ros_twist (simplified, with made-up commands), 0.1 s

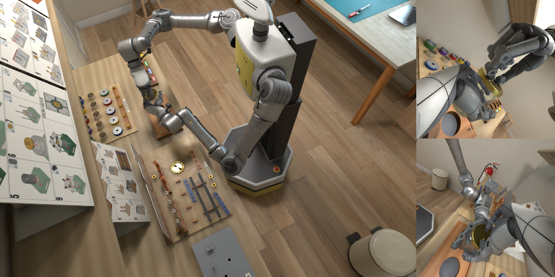R 579 -89 1076, -2 1 -100, -6 100 1, 16, tips 16 28 122, 18 73 123, 6 47 80, -11 43 72. L 572 -130 1028, -25 -96 -7, -97 25 1, 23, tips 13 -15 135, 24 -60 129, 5 -49 127, -12 -57 126. Base. Camera 495 854 2061, -9 -51 -85, -95 30 -8

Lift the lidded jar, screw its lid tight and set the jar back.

right_twist: {linear: {x: 0.000, y: 0.000, z: 0.000}, angular: {x: 0.00, y: 0.00, z: 0.00}}
right_gripper: {position: 0.012}
right_thumb: {thumb_x: 0.000, thumb_y: 0.032, thumb_z: -0.001}
right_index: {index_x: 0.000, index_y: -0.031, index_z: 0.001}
right_middle: {middle_x: 0.000, middle_y: 0.000, middle_z: 0.000}
right_ring: {ring_x: 0.000, ring_y: 0.000, ring_z: 0.000}
left_twist: {linear: {x: 0.000, y: 0.000, z: 0.000}, angular: {x: 0.00, y: 0.00, z: 0.00}}
left_gripper: {position: 0.008}
left_thumb: {thumb_x: 0.000, thumb_y: 0.000, thumb_z: 0.000}
left_index: {index_x: 0.000, index_y: 0.000, index_z: 0.000}
left_middle: {middle_x: 0.000, middle_y: 0.000, middle_z: 0.000}
left_ring: {ring_x: 0.000, ring_y: 0.000, ring_z: 0.000}
cmd_vel: {linear: {x: 0.000, y: 0.000}, angular: {z: 0.00}}
